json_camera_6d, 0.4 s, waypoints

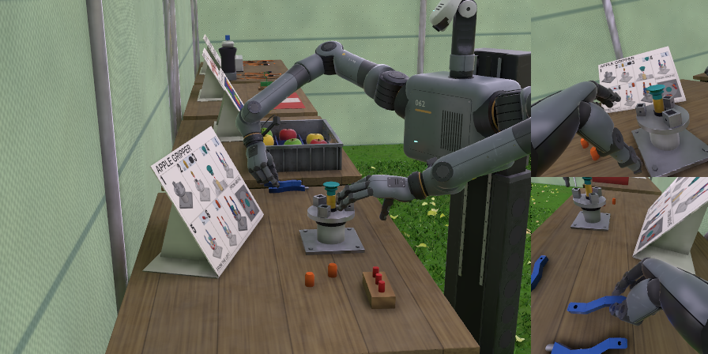R 30 17 2015, 51 81 29, -25 46 -85, 1, tips 17 34 123, 25 59 124, 6 44 65, -13 41 58. L 234 71 1542, -44 63 64, 89 39 23, 96, tips 17 13 122, 29 -106 123, 6 -107 125, -18 -107 121. Base. Camera 1510, -2 -96 -29
{"right": {"position": [0.030, 0.017, 2.015], "rotation": [0.824, -0.365, -0.434, -0.247, 0.458, -0.854], "gripper": 0.001, "thumb": [0.017, 0.034, 0.123], "index": [0.025, 0.059, 0.124], "middle": [0.006, 0.044, 0.065], "ring": [-0.013, 0.041, 0.058]}, "left": {"position": [0.234, 0.071, 1.542], "rotation": [0.099, -0.670, 0.735, 0.892, 0.388, 0.233], "gripper": 0.096, "thumb": [0.017, 0.013, 0.122], "index": [0.029, -0.106, 0.123], "middle": [0.006, -0.107, 0.125], "ring": [-0.018, -0.107, 0.121]}, "base": [0.000, 0.000, 0.000]}

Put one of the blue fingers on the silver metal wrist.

{"right": {"position": [0.029, 0.011, 2.013], "rotation": [0.823, -0.366, -0.434, -0.246, 0.458, -0.854], "gripper": 0.001, "thumb": [0.019, 0.040, 0.122], "index": [0.025, 0.053, 0.122], "middle": [0.006, 0.045, 0.065], "ring": [-0.013, 0.041, 0.057]}, "left": {"position": [0.234, 0.071, 1.542], "rotation": [0.099, -0.670, 0.735, 0.892, 0.388, 0.233], "gripper": 0.096, "thumb": [0.017, 0.013, 0.122], "index": [0.029, -0.106, 0.123], "middle": [0.006, -0.107, 0.125], "ring": [-0.018, -0.107, 0.121]}, "base": [0.000, 0.000, 0.000]}
